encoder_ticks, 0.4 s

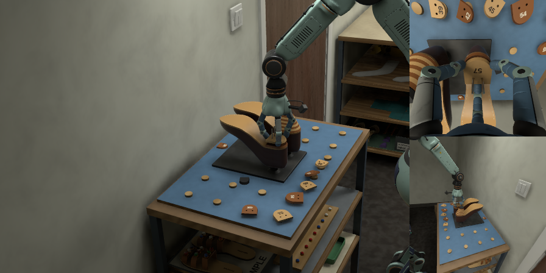R joints -16 27 107 -1 42 -42, 452 138 152, -1 1 -100, 51 86 0, 51, tips 0 -34 146, 29 17 146, -29 17 146. Torso joints 309. Base. Camera -188 1582 1001, 47 -75 -47, -86 -50 -7
1861,2352,3260,2035,2530,1567,51,0,-34,146,29,17,146,-29,17,146,309,0,0,2048

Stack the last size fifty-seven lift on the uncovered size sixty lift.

1861,2362,3264,2034,2516,1567,36,0,-24,143,16,10,142,-16,9,142,309,0,0,2048
